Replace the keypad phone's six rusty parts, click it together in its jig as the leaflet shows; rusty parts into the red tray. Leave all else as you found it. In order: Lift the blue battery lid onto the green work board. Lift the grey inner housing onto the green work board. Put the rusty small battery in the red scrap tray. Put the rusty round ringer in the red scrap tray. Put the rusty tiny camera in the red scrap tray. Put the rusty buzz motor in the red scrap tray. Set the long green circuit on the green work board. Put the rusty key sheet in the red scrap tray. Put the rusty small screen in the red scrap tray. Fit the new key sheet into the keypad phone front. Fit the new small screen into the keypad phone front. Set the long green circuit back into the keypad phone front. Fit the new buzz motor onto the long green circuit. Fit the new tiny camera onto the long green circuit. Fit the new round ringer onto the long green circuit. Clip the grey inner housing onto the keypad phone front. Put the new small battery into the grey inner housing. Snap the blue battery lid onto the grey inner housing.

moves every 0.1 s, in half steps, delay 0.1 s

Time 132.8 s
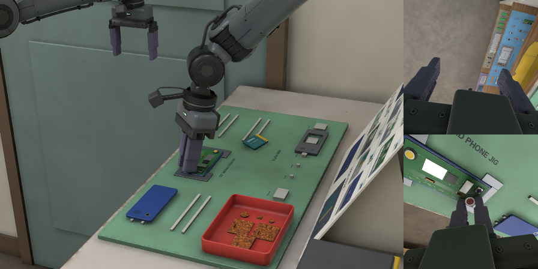C526 R489660544481598492538499408015e551546512 L454636654500600500593500463094e385591596

R503500502501500498500
R500502500505500489500
R498504499509500480500
R497504501511500476500
R498504499510500478500
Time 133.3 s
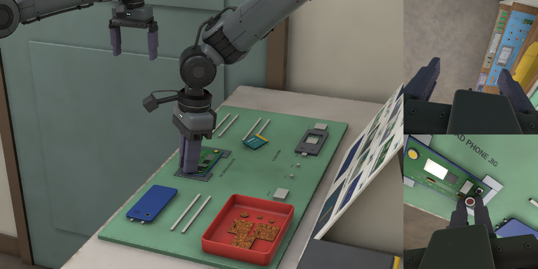C526 R490660545491600496538500408015e551547512 L454636654500600500593500463094e385591596

R501502498506500485500
hold
hold
R499500502500502500506
hold
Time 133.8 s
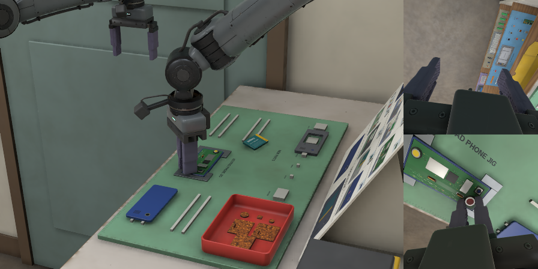C526 R490661544500600500538500408015e549549511 L454636654500600500593500463094e385591596

hold
hold
hold
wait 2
R500496500
R500490500
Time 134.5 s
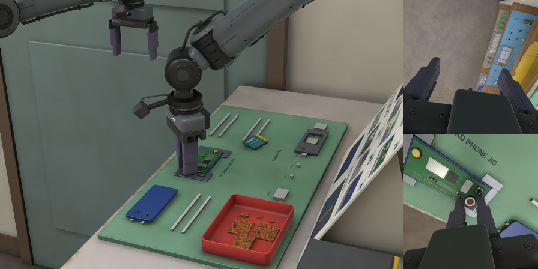C526 R490661545500600500537500407021e549549511 L454636654500600500593500463094e385591596

R503488499
R501488498
R500492500
R499496502
hold
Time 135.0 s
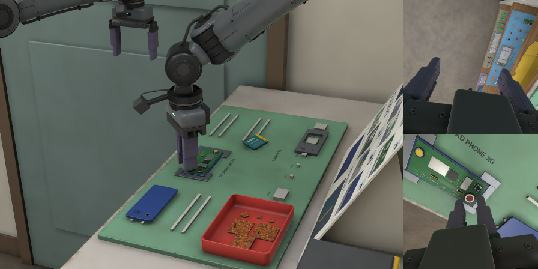C526 R490658544500600500538500407021e550548510 L454636654500600500593500463094e385591596

hold
hold
R504492501500498500540
R514484505500494500540
R539486517500488500540
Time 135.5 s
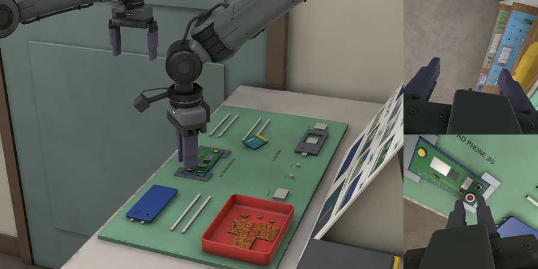C526 R490657545500600500539500408021e550547510 L454636654500600500593500463094e385591596

R564492530500480500540
R590496542500470500540
R604498547499466502540
R610500549499464502540
R610500552500464500540
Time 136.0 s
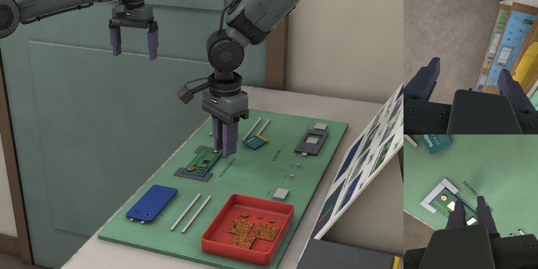C526 R509655553500600500557500418021e554538511 L454636654500600500593500463094e385591596

R609500550500464500528
R610500549500464500500
R610498552501464498500
R609498550501464498500
R596500544500468500500e504504529
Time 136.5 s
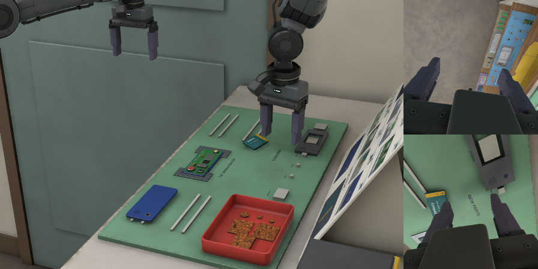C526 R543655569500600500584500446062e556535514 L454636654500600500593500463094e385591596

R579500537500474500500
R551500525500484500500
R524502511500492500500
R506506502
R503508499499500497500
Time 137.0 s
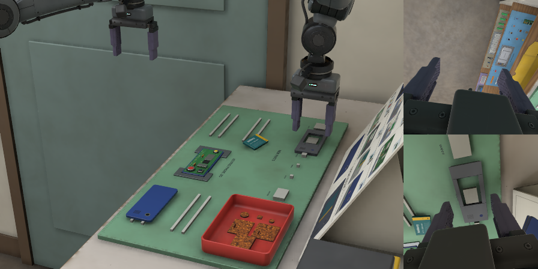C526 R558655576499600500592501462062e556536520 L454636654500600500593500463094e385591596

R501508498
R500508500
hold
hold
hold
R498510499
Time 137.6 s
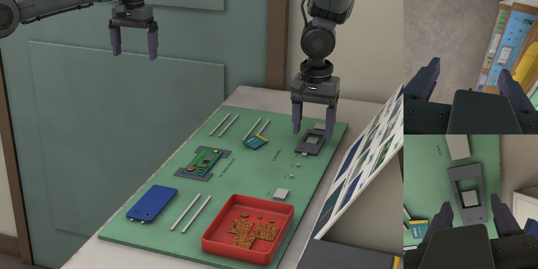C526 R558657576500600500592500461062e556537521 L454636654500600500593500463094e385591596

R498520499
R499520502
R500514500
R500508500
R500508500
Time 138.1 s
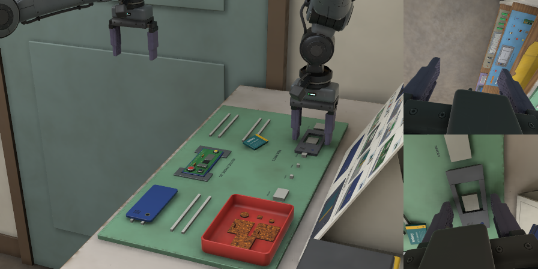C526 R558661576500600500592500461062e555540522 L454636654500600500593500463094e385591596

R502506501
R500504500
hold
hold
hold
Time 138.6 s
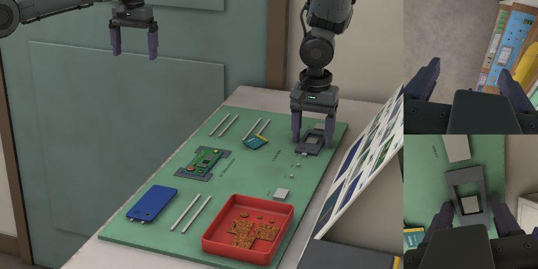C526 R558662576500600500592500461062e555540522 L454636654500600500593500463094e385591596

R500500500500500500460
R500500500500500500460
R500500500500500500460
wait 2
R500500500500500500460
R500500500500500500490
R500500500500500500490
R500498500500500500490
R500494500
